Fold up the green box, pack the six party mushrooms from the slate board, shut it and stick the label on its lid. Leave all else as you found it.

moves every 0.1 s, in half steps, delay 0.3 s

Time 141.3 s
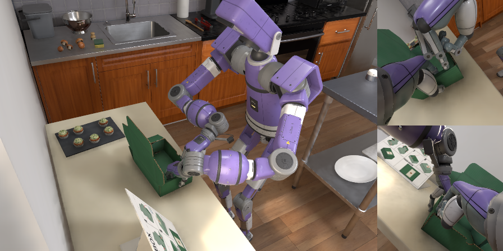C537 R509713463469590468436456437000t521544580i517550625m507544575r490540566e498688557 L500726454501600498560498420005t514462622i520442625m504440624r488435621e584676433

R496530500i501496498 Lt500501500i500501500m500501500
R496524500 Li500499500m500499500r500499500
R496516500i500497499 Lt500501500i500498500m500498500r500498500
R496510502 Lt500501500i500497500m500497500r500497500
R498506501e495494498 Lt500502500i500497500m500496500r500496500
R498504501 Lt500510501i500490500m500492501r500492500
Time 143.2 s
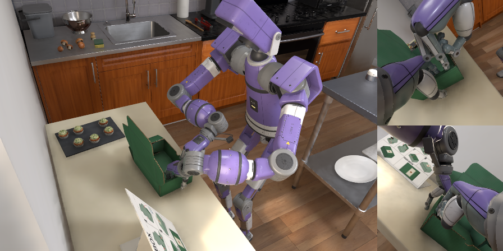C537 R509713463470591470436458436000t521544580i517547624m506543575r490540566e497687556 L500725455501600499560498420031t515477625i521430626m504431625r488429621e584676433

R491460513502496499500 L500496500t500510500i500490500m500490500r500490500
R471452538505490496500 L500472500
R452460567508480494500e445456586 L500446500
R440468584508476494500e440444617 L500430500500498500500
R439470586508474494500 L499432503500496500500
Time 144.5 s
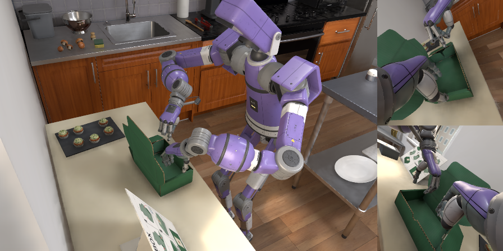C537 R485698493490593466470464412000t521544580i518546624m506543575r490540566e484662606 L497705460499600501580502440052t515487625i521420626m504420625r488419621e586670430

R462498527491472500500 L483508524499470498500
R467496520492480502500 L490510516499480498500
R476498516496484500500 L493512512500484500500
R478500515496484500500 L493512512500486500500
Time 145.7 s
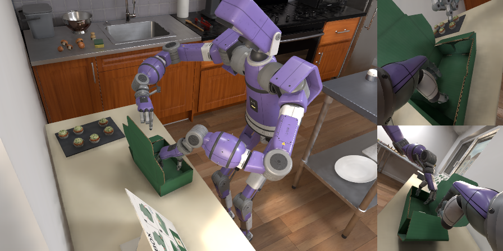C537 R465698508517585449524447419000t521544580i518546624m506543575r490540566e486660613 L490723470501600500598499481052t515487625i521420626m504420625r488419621e582680437

R479524512488472494500e495544429 L500530500
R489518505494484496500e497524457
R495506498e498506486 Lt501497500i501498500m501499500
L506530499
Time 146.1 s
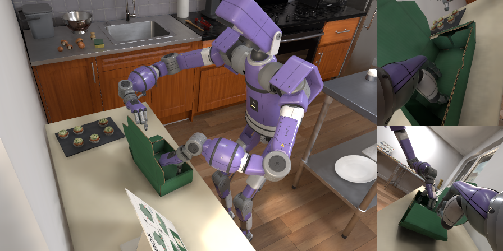C537 R460702511532577445539436434000t521544580i518546624m506543575r490540566e485670599 L489729470500600500598500482053t515489624i520421625m504421625r488419621e583683438

Lt501495500m501498501
L506530499i501497501
Lt500495500m500498501
R495500498 Lt500494500i500496501
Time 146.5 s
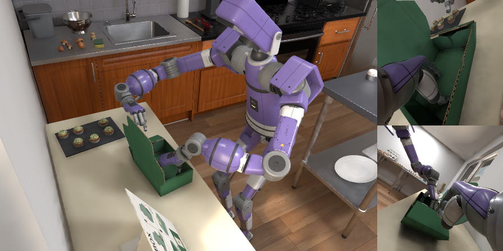C537 R460703511534576445540436435000t521544580i518546624m506543575r490540566e485671598 L489729470500600500598500482053t515489624i521421625m504420625r488419621e582683438

R493500499
Lt500494500
R496500497 Lt500493500m500498501
Li501496500
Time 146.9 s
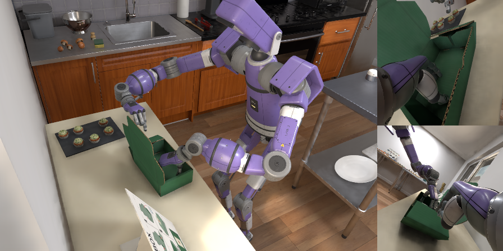C537 R460703511534577445540436435000t521544580i518546624m506543575r490540566e485671597 L489729470499600500598501482053t515489624i521421625m504420625r488419621e583683438

hold
Rt500501506i499509503m500500503r500500501 Lt501492501
Rt499494527i498526505m500502518r500498512
Rt495471542i498542504m499522540r499507536
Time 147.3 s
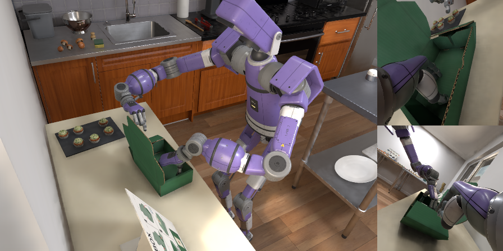C537 R460703511534577445540436435000t521544580i518546624m506543575r490540566e485671597 L490729470499600500598501482053t515488624i521420625m504420625r488419621e583683438

Rt495452535i502546499m498547545r497541553
Rt496451516i504532497m499559530r498560542 Lt501492500
Rt499472502i502520496r499553518 Li500498500
Rt500488499i503512497m500520500r499531500 Lt500491499m499498501
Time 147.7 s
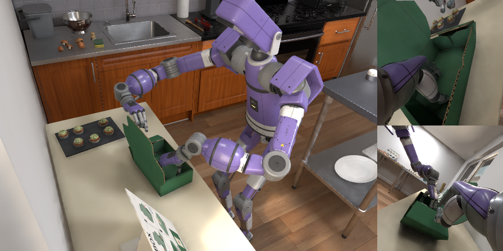C537 R460703511534577445540436435040t517519622i516585629m504563615r489548605e485671597 L489729470500600500598500482054t515488625i522419625m504420625r488419621e582683438

Rt500495499m500506499r500513498
Rr500507499 Li499499500
R496504497t500505501i501497501m500498500r500498500
R502526495499500498500t500511501i500491501m500492500r500491500 Lt501490500
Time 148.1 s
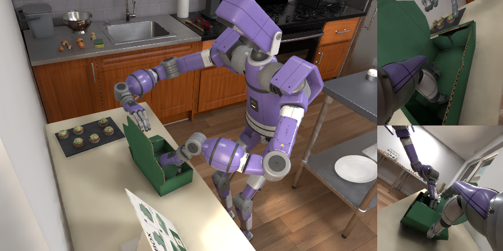C537 R460703511534577445540436435096t515489624i520605624m504605625r488604622e485671597 L490729470500600500598500482054t515488625i521418625m504419625r488419621e582683438

R506550490496502497500t500512501i500489501m500488500r500489500e514536487 Li500500501
R512560483496502495500t500512500i500488500m500488500r500489500
R514550478493502494500t500511500i500489500m500488500r500489500 Lm501499501
R513532476491500495500t499511500i500489500m500488500r500489500 Lt502490499
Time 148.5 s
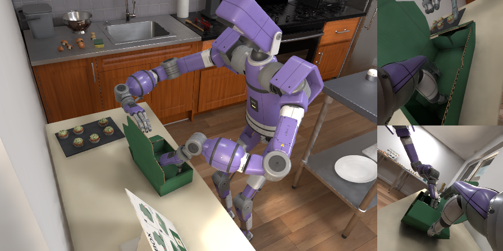C537 R461708510534576444540435435084t515499625i521596626m504598625r488598622e486674596 L490729471500600500598500482054t514488624i521418625m503419625r488419621e583683438

R509518478491500495500t500513500i500489500m500488500r500489500 Lt502489499
R507504481494500496500t500499500i500489500m500488500r500488500 Li500501500
R507494486496500497500t500504500i500500499m500502500r500497500e508514494
R506490488t501512498i500498499m500502499
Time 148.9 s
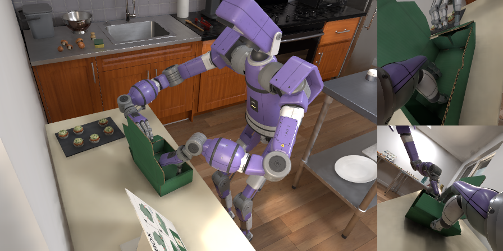C537 R464715506536571440537430439056t515512625i521582626m504583625r488584622e488680592 L490729470499600500598501482054t515488624i521419626m504420625r488419621e583683438

R506492488499500498500t502526496i500493499m500500499
R504492489t502526494i500489499m500495499 Lt502488499
R503492488t501522494i500486498m500490499r500499500
R501494488t499487503i500503501m500496501r500495500 Li499502500
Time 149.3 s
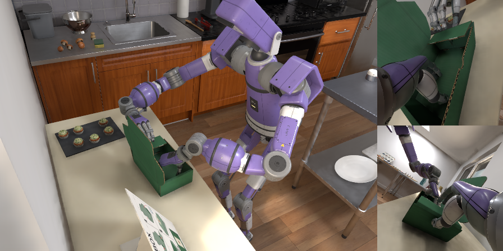C537 R466713503537570439536428440042t516522624i521577625m504581625r488580622e490682591 L490729470499600500598501482054t515488624i521419626m504420625r488419621e583683438

R504496489t498477505 Lt502487499
R503502492t498472505
R502510495t498477502 Li499502499
R499516494503500501500t499477502 Lt502487499i499503499
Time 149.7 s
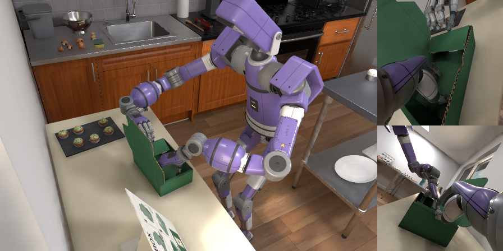C537 R467710501537569438536428441027t516531622i521572625m504574625r488577622e489682591 L490729470499600500598501482054t515488624i521419626m504419625r488419621e583683438

R500518496505500502500t499476502
R500520496505500502500t498474502 Lt502487499i500501500
R499522498505500502500t498473501 Li501499500
R497526499505500502500t498471501
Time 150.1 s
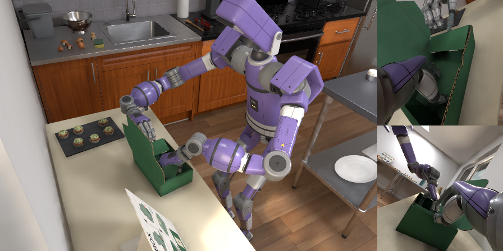C537 R467709501537570439536429440032t516528623i521575625m504575625r488576622e489681591 L490729470500600500598500482052t515487624i520421625m504419625r488419621e583683438

R498528501508500503500t498469501 Li501499501
R504528498514500507500t497467501 Li500499501m500501502
R508530494523500511500t497465501
R513534490531498519500t498463500
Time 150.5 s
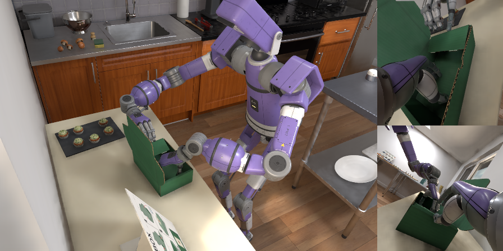C537 R467710501535572441537431438032t516528622i521575625m504575625r488576622e489681592 L490729470500600500598500482053t515487624i521420625m504418625r488419621e583683438

R512536488537498522500t499462500 Li500498500m500501501
R509540487542500522500t500460499e481468498 Lt502488500
R508546489544500523500e479464488 Lt502489500
R506550490548500526500t501462499
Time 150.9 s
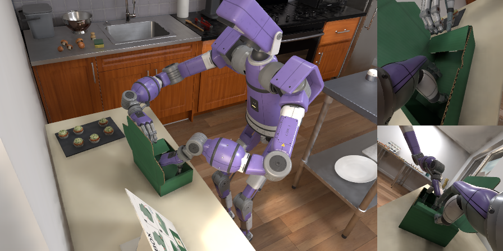C537 R469710499526585455545448427034t514526623i521575625m504575625r488576622e486676594 L490729470499600500598501482050t515485624i521421626m504419626r488419621e583683438

R508552489553498528500t502465499 Lt502491500
R493504499489500492500t503470497i500505500m500505500r500505500 L494504496500500500500m501502501
Rt501508501 L496504497500500500500
Rt500522502 Lt501494499i500501500m500502500
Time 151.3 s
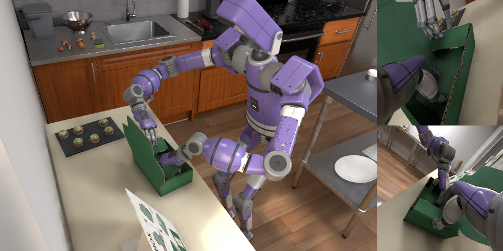C537 R470715498508599487551484415065t514495623i521575625m504575624r488576622e482667589 L490729470500600500598500482051t515485625i521419625m504419626r488419621e583683438

Rt501524503r500501500 Lt499506500
R501502497500500500500t499519500 Lt498509500m500498500
Rt499513499 Lt498509500
Rt499510499 Lt499508500
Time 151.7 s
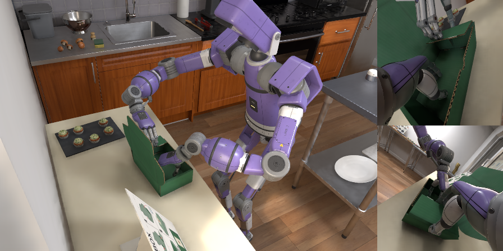C537 R469710498516595472548467419058t516506624i521580625m504580625r488580622e483669593 L489729470499600499598500482042t517477624i521420625m504421626r488419621e583683438

L500504500t499506500
Lt500504500m499498500
Rt500501500 Lt500501500
Lt500499500m499498500
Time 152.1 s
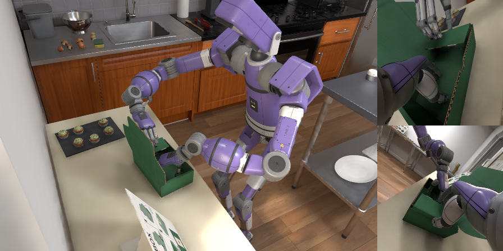C537 R469711498516595472548468419047t515518624i521580625m504580625r488580622e483669593 L489729470499600500598500482052t515487624i521420625m504421625r488419621e583683438

Rt500499500 Lm500498500
Rt500498500
Rt500498500 Lt500498500
Rt500498500
Rt500498500 Lt501498500
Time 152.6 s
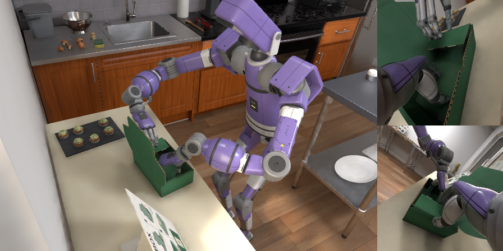C537 R469710498516595472549468419047t515518624i521580625m504580625r488580622e483669593 L489729470500600500598500482054t515488624i521420625m504419625r488419621e583683438

Rt500498501 Li500499500
Lt501498500
hold
Rt501500500i500499500m500499500r500499500
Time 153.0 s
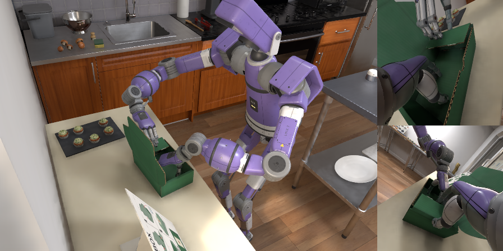C537 R469710498516595472549468419050t515515624i521580625m504580625r488580622e483669593 L489729470500600500598500482053t515488624i521420625m504419625r488419621e583683438

R498504505493498494500t501502500r500494500 L500508500t501498500m500501500
R493508512482496486500t501508499i500496500m500498500 L500516500
R490516516473496480500 L500522500
R491524513467498478500t501508499i500496499m500498499r500497500 L500528500
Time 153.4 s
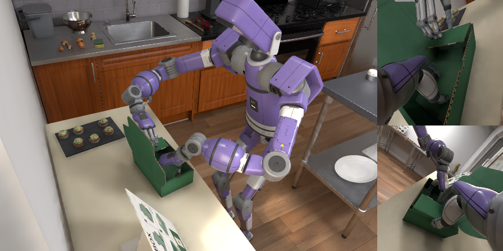C537 R469710498517594470549466420051t515514625i521579625m504579625r488579622e483670593 L489729470499600500598500482053t515487624i521420625m504419625r488419621e583683438

R495524504469500481500t501506500i500496500m500497500r500497500 L503532501t501496501i500499500
R500520496475500485500t500505500i500496500m500497500r500497500
R504514489483500488500t500497501i500501501m500499501r500501500 Lt501494501m501499500
R505508487490500494500t499495500i500502500r500503500
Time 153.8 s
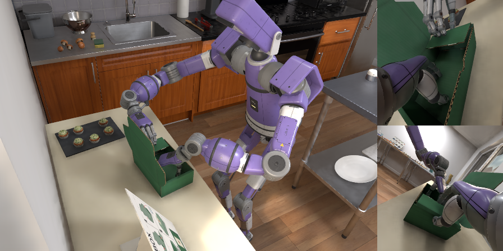C537 R468713501529583452544444430039t515522624i521574625m504577625r488573622e487677592 L489729470499600500598501482053t515489624i521421625m504420625r488419621e582683439

R505502487500500500500t500494500 Lt501494500i501498500
R504502489510500506500t500496500e492486506 Lt501493500i501497500m500499501
R502504490521502512500e486474509
R504506489528500518500e482468504 Lt501493500
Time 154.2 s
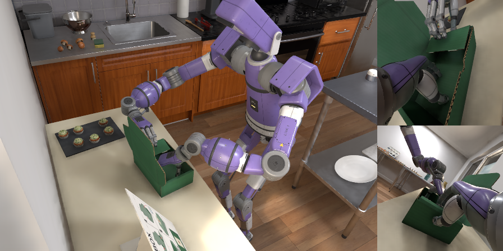C537 R469715498533577446541437434042t515518624i521575625m504576626r488575622e489681590 L489729470500600500598500482053t515489625i521421625m505420625r488419621e582683439

R505504487534500519500t500501500 Lt501492500i500498501
R503508488537500522500 Li500498501
R502508490534500521500t500501500
R502508490531500519500t501505500i500498500m500498499r500495500 L504532498t502491500
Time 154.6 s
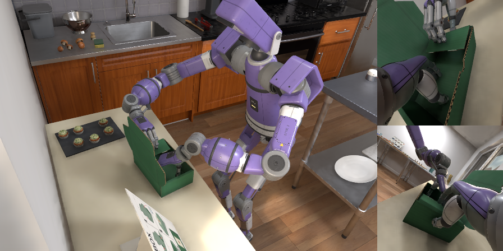C537 R470716497524589462547455424045t515515624i521575625m504576626r488575622e485675591 L489729470500600499598500482054t514489624i521420625m504420625r488419621e582683439

R501506493521500512500t501508499i500496499m500497499
Lm499499501
Ri500498500r500497500 Lt502490500
Rt500504500i500500501
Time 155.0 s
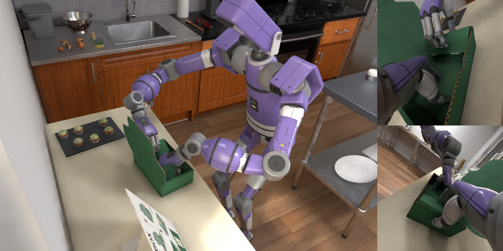C537 R470717496511598482551479417042t515517624i521573625m504574625r488571622e482669588 L489729470500600500598500482054t515489624i521420626m504420625r488419621e582683439

Rt500503500 Li500498500
Rt500502500i500501500 Lt502489499
Rt501502500i500502500m500501501 Lt503489499
Rt501501500 Lt503488499m500498500
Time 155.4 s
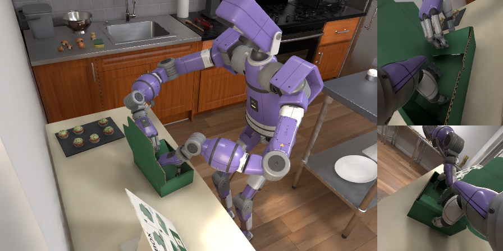C537 R470717497511598483552480417040t515518624i521572625m504573625r488569622e482669588 L489729470499600500598500482054t514489625i521420626m504420625r488419621e582683439

Rm500501500
hold
Lt503488500
hold
